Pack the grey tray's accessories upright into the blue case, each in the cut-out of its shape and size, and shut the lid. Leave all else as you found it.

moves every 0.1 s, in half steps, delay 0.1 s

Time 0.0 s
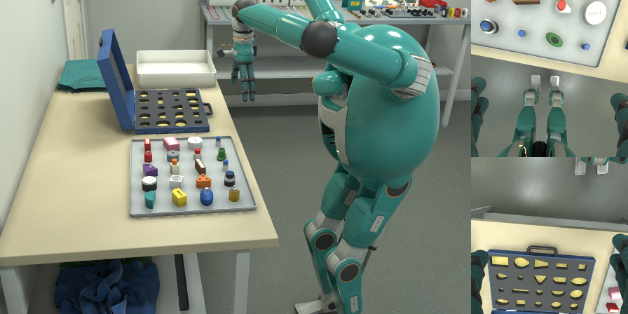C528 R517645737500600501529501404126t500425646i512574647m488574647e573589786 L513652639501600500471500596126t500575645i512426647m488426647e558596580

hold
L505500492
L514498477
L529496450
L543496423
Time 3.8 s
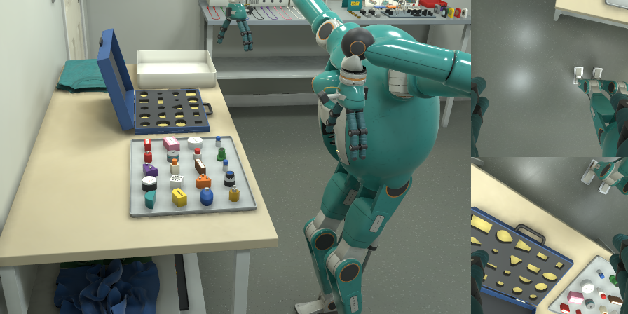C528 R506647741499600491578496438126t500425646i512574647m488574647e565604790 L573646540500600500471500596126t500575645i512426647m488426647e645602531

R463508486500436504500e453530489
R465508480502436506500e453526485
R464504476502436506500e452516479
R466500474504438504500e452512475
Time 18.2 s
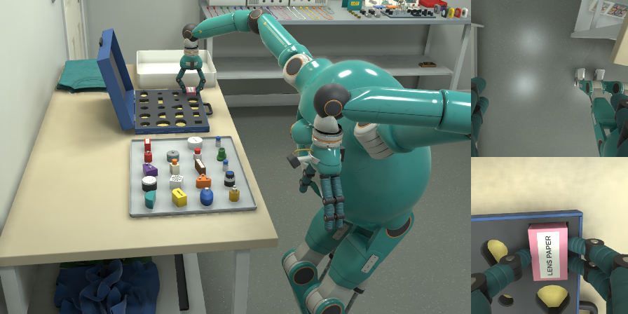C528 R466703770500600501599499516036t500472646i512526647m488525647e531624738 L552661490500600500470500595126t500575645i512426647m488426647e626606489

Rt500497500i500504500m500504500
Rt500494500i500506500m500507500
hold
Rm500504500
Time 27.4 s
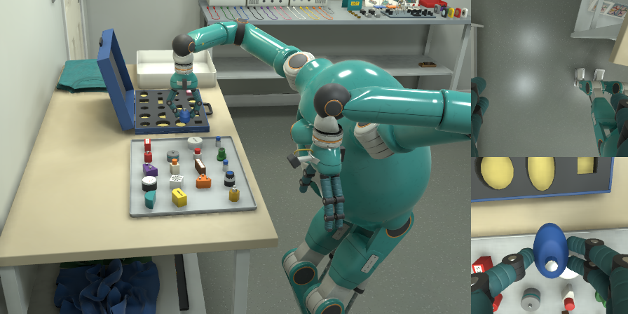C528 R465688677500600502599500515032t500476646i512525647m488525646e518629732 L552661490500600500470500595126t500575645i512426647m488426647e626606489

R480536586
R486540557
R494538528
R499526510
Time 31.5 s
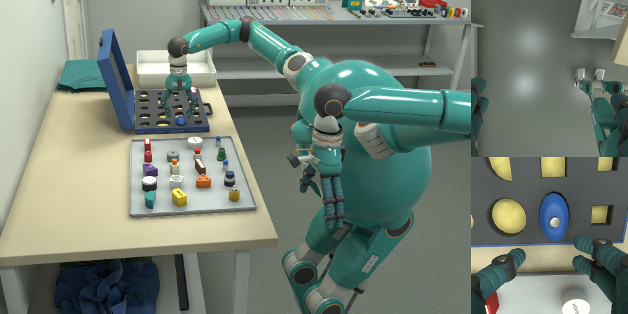C528 R461692681501600502598499521050t500466646i512533647m488532647e513633730 L552661490500600500470500595126t500575645i512426647m488426647e626606489

R497496368500482500500
R497500368500482500500
R497502370498484500500
R498502382498486500500
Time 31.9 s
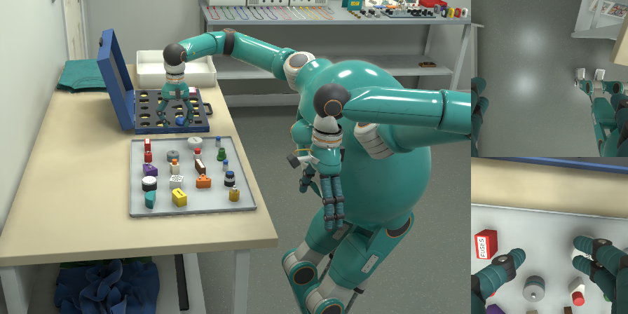C528 R460692652500600502594499533050t500466646i512533647m488532647e496642713 L552661490500600500470500595126t500575645i512426647m488426647e626606489

R497504400500488500500
R499510426
R499518456498498502500
R499516480
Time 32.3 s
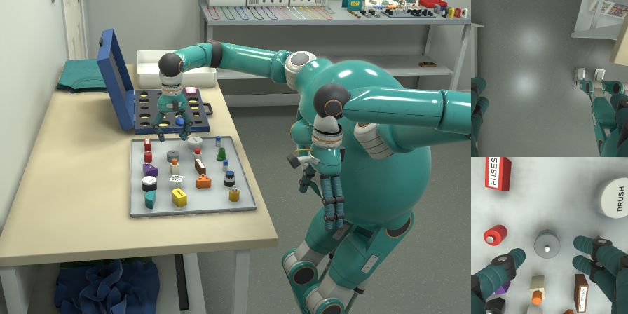C528 R460693633500600502592499540050t500466646i512533647m488532647e488646700 L552661490500600500470500595126t500575645i512426647m488426647e626606489

hold
R500502500500500500500
hold
hold
R500510500
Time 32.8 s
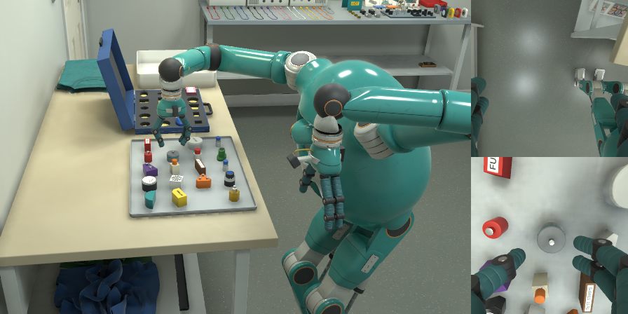C528 R460695632499600502592500540050t500466646i512533647m488532647e488647699 L552661490500600500470500595126t500575645i512426647m488426647e626606489

R502520502500498500500
R502534502
R500542502
R500536500
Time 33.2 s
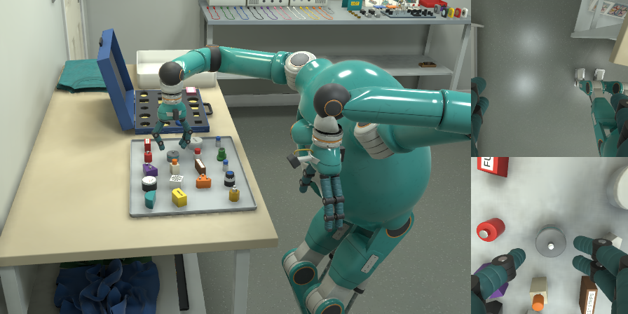C528 R460699632499600502591500541050t500466646i512533647m488532647e488648700 L552661490500600500470500595126t500575645i512426647m488426647e626606489

R500524500
hold
R500504500
hold
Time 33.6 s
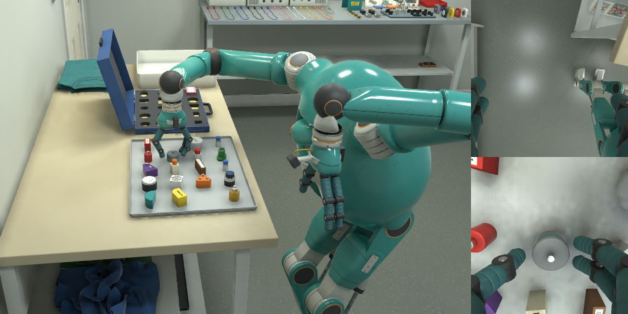C528 R460704632499600502591500541050t500466646i512533647m488532647e489651700 L552661490500600500470500595126t500575645i512426647m488426647e626606489

hold
Rt500505500i500495500m500496500
Ri500494500m500495500
Rt500506500i500494500m500495500
Rt500506500i500494500m500495500
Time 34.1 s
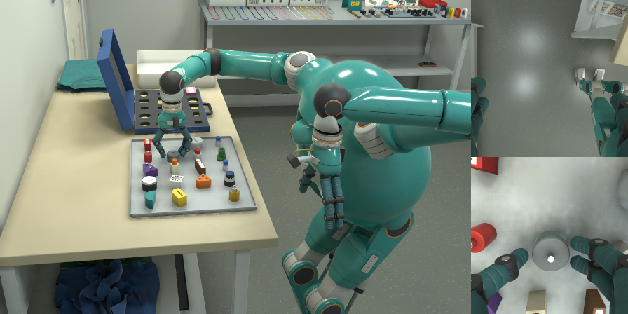C528 R460705632499600502591500541041t500470646i512528647m488528647e489651700 L552661490500600500470500595126t500575645i512426647m488426647e626606489

Rt500506500i500494500m500495500
Rt500506500i500494500m500495500
Rt500501500i500499500m500495500
Rt500504499i500497499m500498500
Rt500507498i500494498m500496499
Rt500511496i500491497m500494498
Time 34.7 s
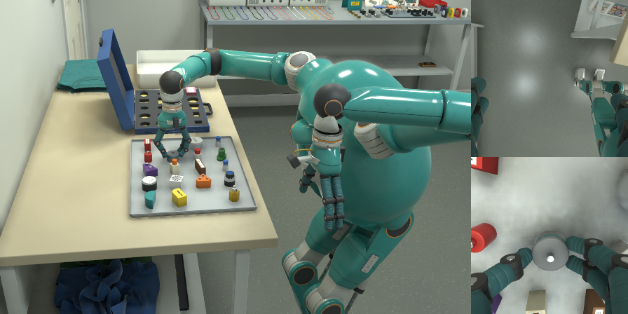C528 R460705632499600502591500541034t500474646i512525647m488524647e489651700 L552661490500600500470500595126t500575645i512426647m488426647e626606489

hold
Rm500493498
Ri500491498
hold
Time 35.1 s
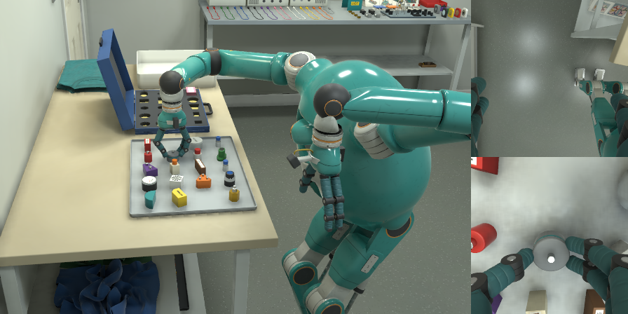C528 R460705632499600502591500541032t500475645i512524647m488524647e489651700 L552661490500600500470500595126t500575645i512426647m488426647e626606489

hold
R500484500
R498464504500498500500e500476502
R490442523500496500500
R479430548500492498500
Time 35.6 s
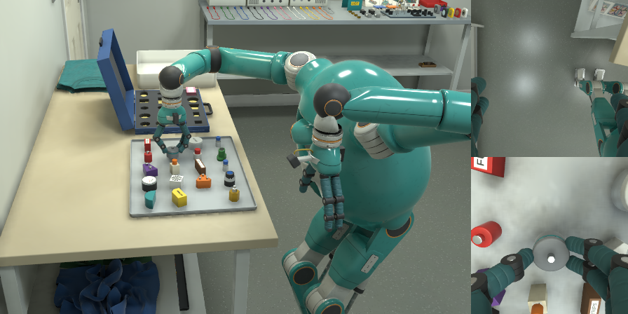C528 R459700633499600502591500542032t500475645i512524647m488524647e489649700 L552660490500600500470500595126t500575645i512426647m488426647e626606489

R465436577500486498500
R455452601500480498500
R452472616500476500500
R450486620500474500500
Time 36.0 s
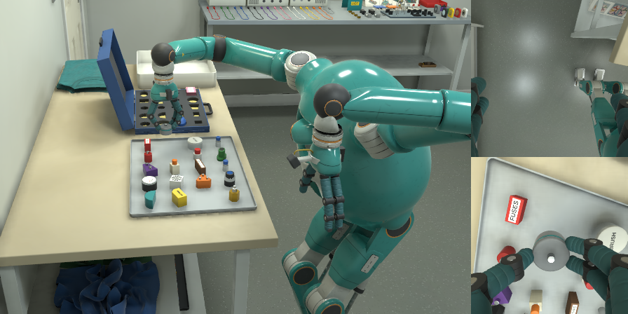C528 R450687654501600501584499554032t500475645i512524647m488524647e495640712 L552661490500600500470500595126t500575645i512426647m488426647e626606489

R448494620500474500500
R448498618500474498500
R448500620500474500500
R450504620502474500500
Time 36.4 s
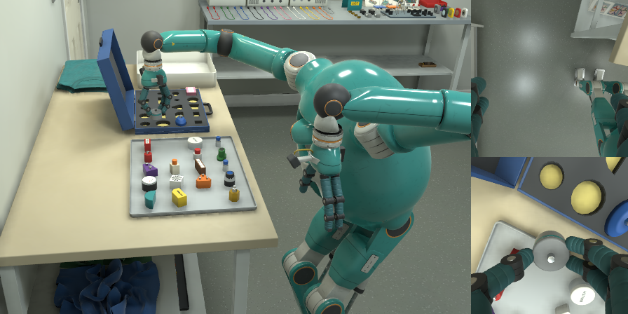C528 R439686679502600500572498569032t500475645i512524647m488524647e501639719 L552661490500600500470500595126t500575645i512426647m488426647e626606489

R450508618502476500500
R451518610500476500500
R460532591500482500500
R472544568502488500500
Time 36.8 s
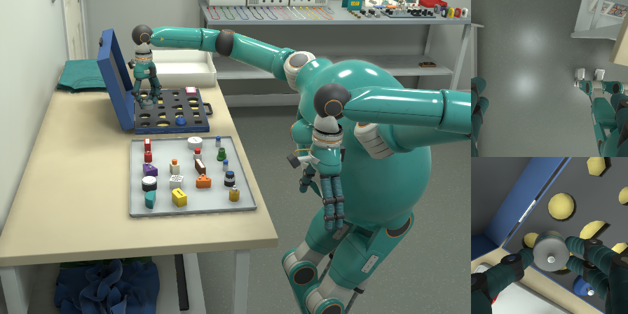C528 R429690702503600500561498580032t500475645i512524647m488524647e500640718 L552661490500600500470500595126t500575645i512426647m488426647e626606489

R484542537
R491532515
R496518502
R500506500
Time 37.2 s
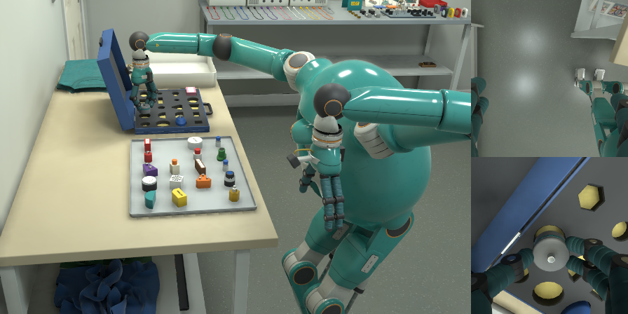C528 R427697708503600501558497581032t500475645i512524647m488524647e499643717 L552661490500600500470500595126t500575645i512426647m488426647e626606489

hold
hold
hold
R500502498500500502500
R500506498502500502500
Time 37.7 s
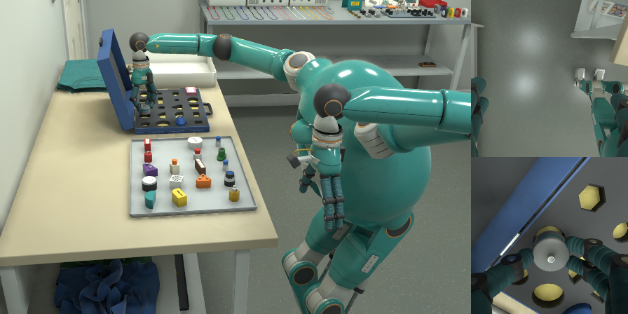C528 R427697708503600501558497581032t500475645i512524647m488524647e499643717 L552661490500600500470500595126t500575645i512426647m488426647e626606489

R500508498502500502500
R500508498502500502500
R500508500
R500510500
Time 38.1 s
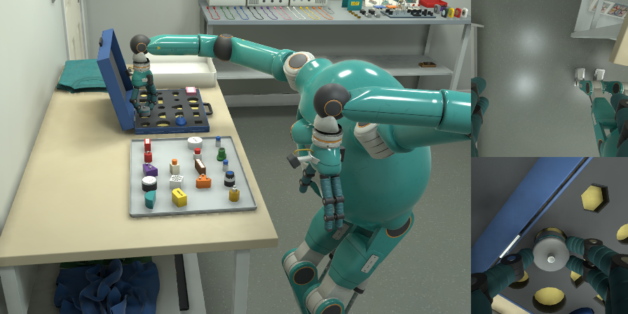C528 R427699707502600503558497581032t500475645i512524647m488524647e500644718 L552661490500600500470500595126t500575645i512426647m488426647e626606489

R500510500
R500510500
R500510500
R500510500
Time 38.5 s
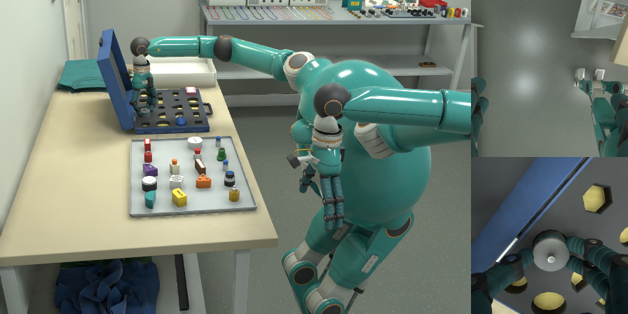C528 R427701707502600503559497581032t500475645i512524647m488524647e500644718 L552661490500600500470500595126t500575645i512426647m488426647e626606489

R500510500
R500508500t500509498m500492498
R500506500
hold
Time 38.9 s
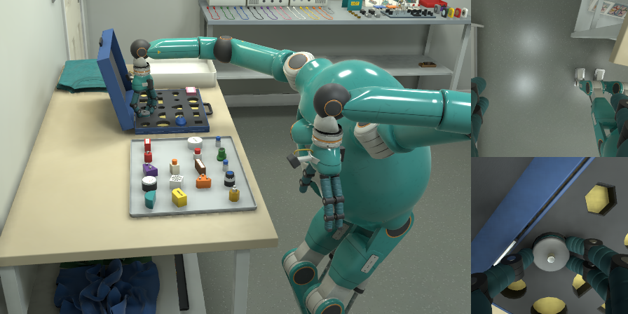C528 R427703707501600503558497581032t500475645i512524647m488524647e500645718 L552661490500600500470500595126t500575645i512426647m488426647e626606489

hold
Rt500505499i500496499m500496499
R500500500t500500499i500500501m500500501
Rt500498500i500502500m500502500
Rt500497500i500503500m500503500
Rt500497500i500504499m500504499
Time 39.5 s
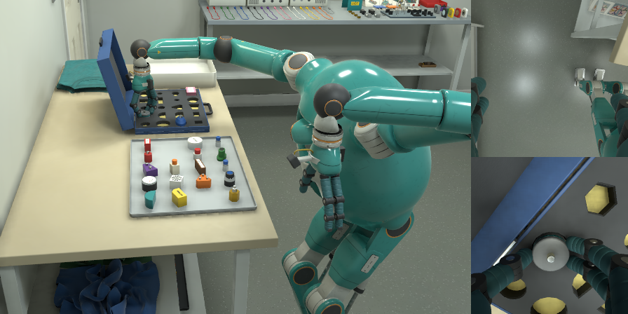C528 R427703707502600503558497581035t500473645i512525647m488526647e500645718 L552661490500600500470500595126t500575645i512426647m488426647e626606489

Rt500492500i500508499m500507499
Rt500487500i500510500m500510500
Rt500491500i500508500m500508500
hold
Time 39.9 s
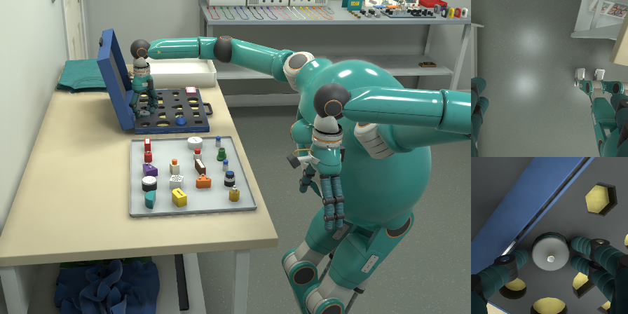C528 R427703707502600503558497581049t500466645i512532647m488532647e500645718 L552661490500600500470500595126t500575645i512426647m488426647e626606489

hold
R498492498t500496500
R500478498
R511464487t500498500
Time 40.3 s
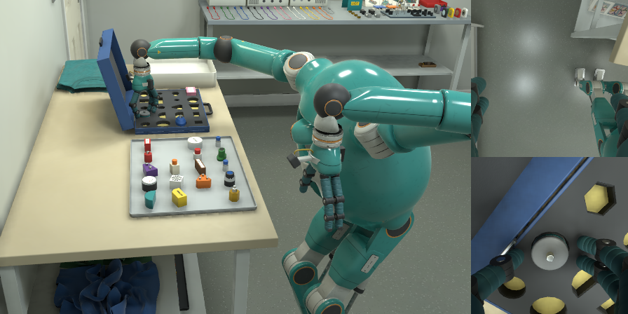C528 R427702707502600503558497581057t500462645i512537647m488537647e500644718 L552661490500600500470500595126t500575645i512426647m488426647e626606489

R532452466t500501500
R554454442e534466532
R573470423e534466532
R582486412498500500500
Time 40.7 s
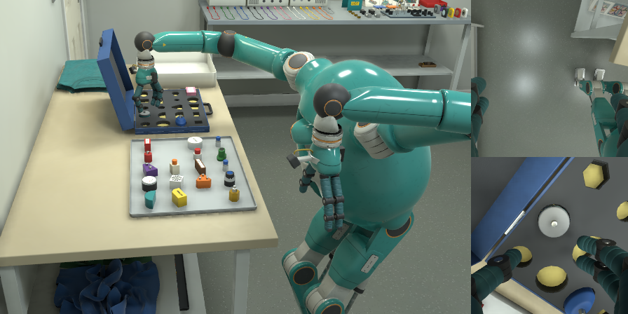C528 R435693698501600503558497581058t500462645i512537647m488537647e506638724 L552661490500600500470500595126t500575645i512426647m488426647e626606489

R588496408
R588500408498502500500
R588502408
R586500408
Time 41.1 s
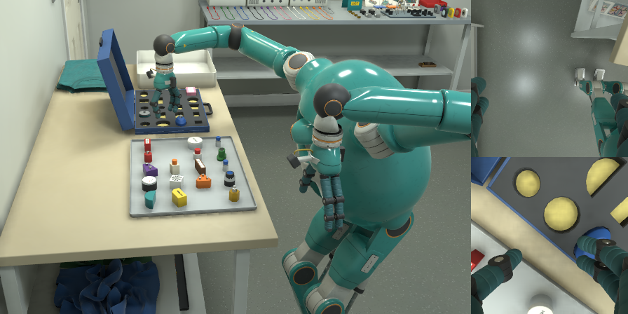C528 R454692679499600503559498581057t500462645i512537647m488537647e510635727 L552661490500600500470500595126t500575645i512426647m488426647e626606489

R584500408
R577504419498500498500
R566506431
R547510451
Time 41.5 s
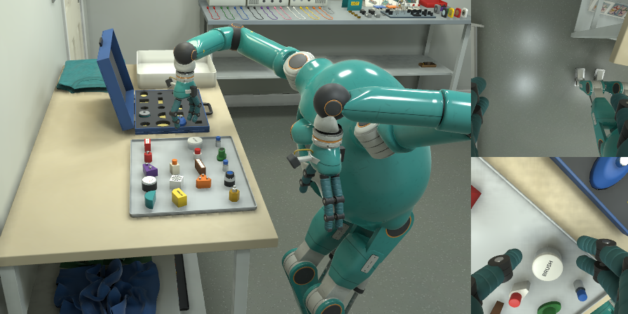C528 R471692661499600502559499581057t500462645i512537647m488537647e507637725 L552661490500600500470500595126t500575645i512426647m488426647e626606489

R526516470498500498500
R511516485
hold
R502502500
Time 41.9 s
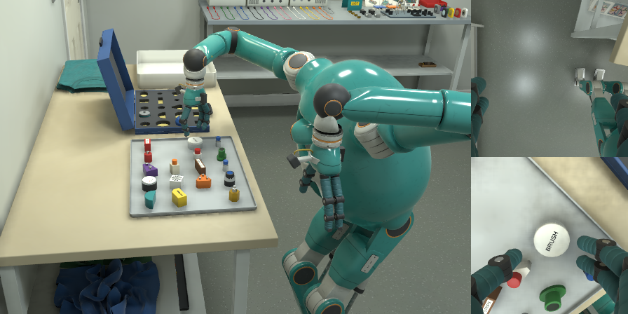C528 R476695655499600502559499581057t500462645i512537647m488537647e505639723 L552661490500600500470500595126t500575645i512426647m488426647e626606489

hold
R500500500
R498506500
R500514502
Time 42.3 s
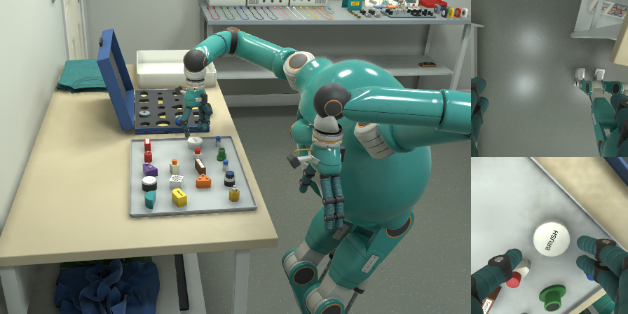C528 R476695655500600502559499581057t500462645i512537647m488537647e505638723 L552661490500600500470500595126t500575645i512426647m488426647e626606489

R500526502500502500500
R500538502
R500540502e500504500
R500530500e500504502
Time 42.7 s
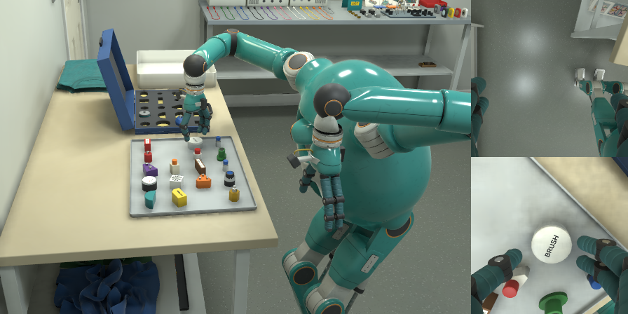C528 R476701656500600502560499580057t500462645i512537647m488537647e505640724 L552661490500600500470500595126t500575645i512426647m488426647e626606489

R500516500
hold
hold
hold
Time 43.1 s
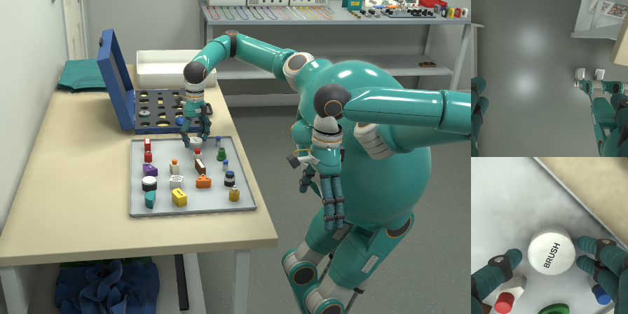C528 R476704656500600501560499580057t500462645i512537647m488537647e505641724 L552660490500600500470500595126t500575645i512426647m488426647e626606489

hold
Rt500505500i500495500m500495500
hold
Rt500505500i500495500m500495500
Rt500505500i500495500m500495500
Rt500505500i500495500m500495500
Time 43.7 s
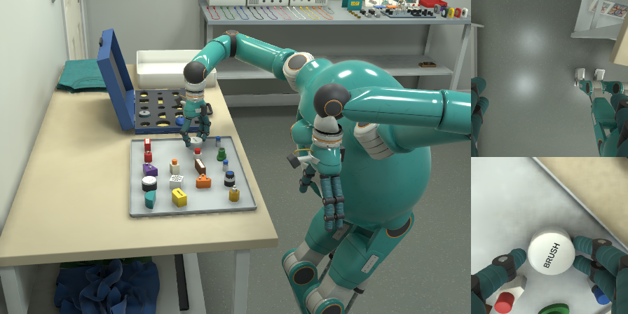C528 R476704656500600501560499580047t500468645i512532647m488531647e505641724 L552661490500600500470500595126t500575645i512426647m488426647e626606489

Rt500505500i500494500m500495500
Rt500502500i500498500m500499500
Rt500505499i500496499m500496499
Rt500509498i500494498m500494498
Ri500493498m500493498
Rt500510497i500492498m500493498
Rt500510498m500493499
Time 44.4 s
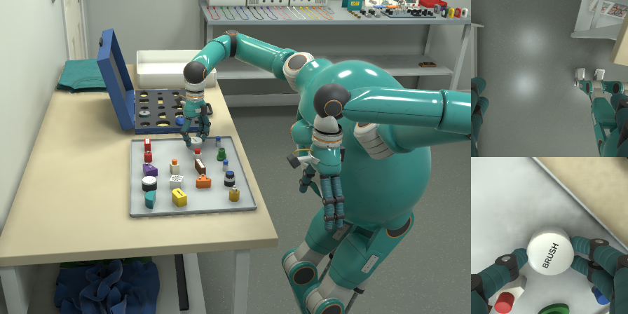C528 R476704656500600501560499580043t500469645i512530647m488529646e505641724 L552661490500600500470500595126t500575645i512426647m488426647e626607489

hold
hold
R500486500
R498468502
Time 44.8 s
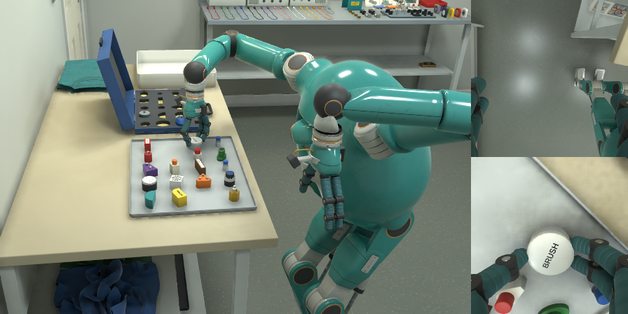C528 R476704656500600502560499580043t500470646i512530647m488529647e505641724 L552661490500600500470500595126t500575645i512426647m488426647e626607489

R489444511
R480428523
R459432549
R437446572
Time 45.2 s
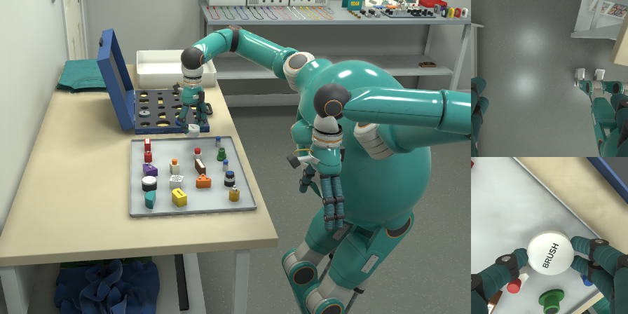C528 R471690661499600501560499580043t500470646i512530647m488529647e508635726 L552661490500600500470500595126t500575645i512426647m488426647e626606489

R426470589500498500500
R422490593
R424506591
R427518583
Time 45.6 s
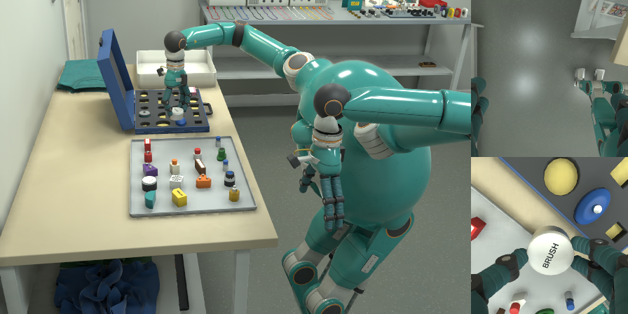C528 R455687680500600501559499581043t500470646i512530647m488529647e512633729 L552661490500600500470500595126t500575645i512426647m488426647e626606489

R442534566
R459544547
R478542526
R493530511500498502500
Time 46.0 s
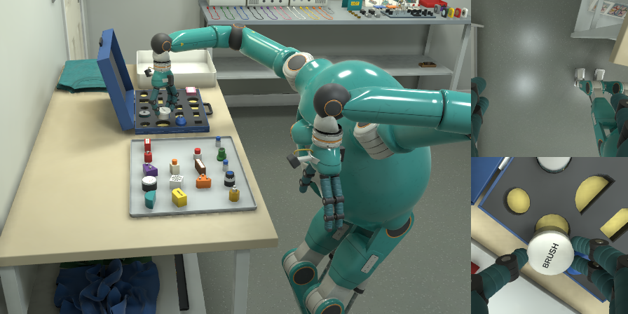C528 R446695691501600501559499581043t500470646i512530647m488529647e510637728 L552661490500600500470500595126t500575645i512426647m488426647e626607489

R498516502
hold
hold
hold
R500502500
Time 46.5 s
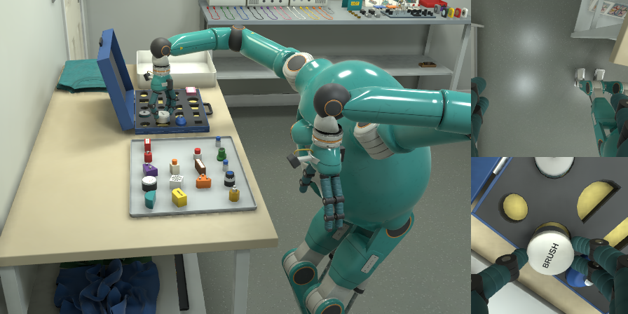C528 R446697691500600501558499581043t500470646i512530647m488529647e510637728 L552661490500600500470500595126t500575645i512426647m488426647e626606489

R502506500
R502508500e500496500
R500508500e504494502
R500508500
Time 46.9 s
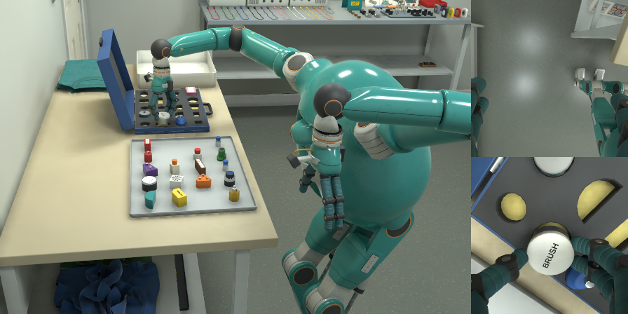C528 R446698692500600501558499581043t500470646i512530647m488529647e511637728 L552660490500600500470500595126t500575645i512426647m488426647e626606489

R500510500500502500500
R500512500
R500510500
R500510500
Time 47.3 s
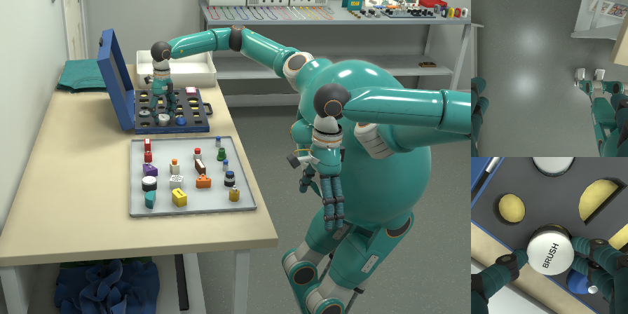C528 R446700692500600501559499581042t500470646i512530647m488529647e511637728 L552661490500600500470500595126t500575645i512426647m488426647e626606489

R500510500
R500510500
R500510500
R500508500
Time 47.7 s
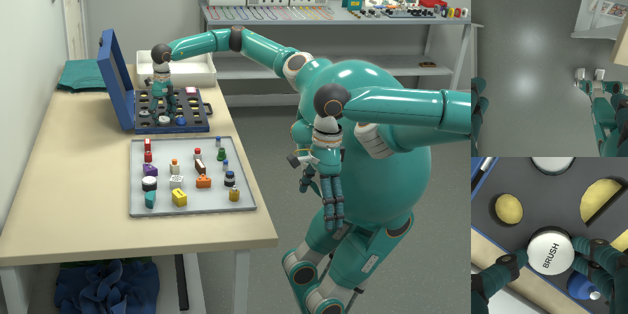C528 R446702692500600501559499581043t500470646i512530647m488530647e511638728 L552661490500600500470500595126t500575645i512426647m488426647e626606489

R500504500
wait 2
Rt500505499i500496499m500496499
Rt500501500i500499500m500499500
Rt500498500i500501500m500502500
